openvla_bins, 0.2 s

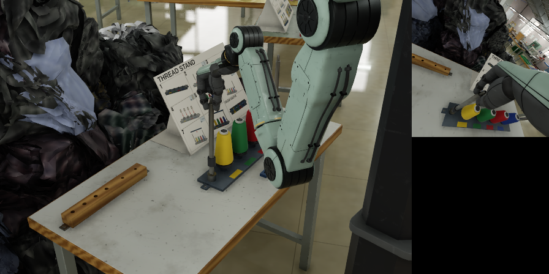R 16 -97 1436, 1 85 52, -61 -41 68, 0, tips 11 43 149, 31 65 150, 8 54 84, -14 50 75. Camera 1695, -1 -86 -51

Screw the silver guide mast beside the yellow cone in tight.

128 128 128 128 128 128 0 129 128 127 127 127 127 128 128 128 128 128 128
